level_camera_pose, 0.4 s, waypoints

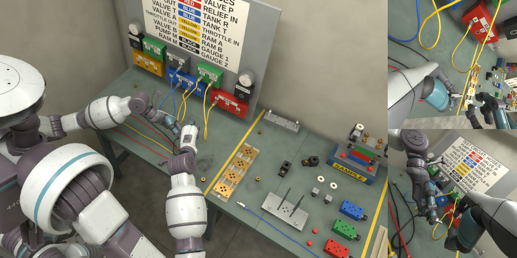R 22 1107 770, 29 81 50, 6 -54 84, 19, tips 25 31 133, 25 85 136, 9 54 92. L -33 1144 795, 62 16 -76, -36 -81 -46, 1, tips 21 -43 153, 24 -73 155, 9 -55 79. Base. Camera 2067, 1 80 59, 100 -2 0
R506777443529581550506446584019t500500500i500500500m500500500 L492786449562516424464419454001t500500500i500500500m500500500 B500500500

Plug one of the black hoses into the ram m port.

R516768432529585544522449583019m500500501 L492780449567517428468419451000t502477492i504523491
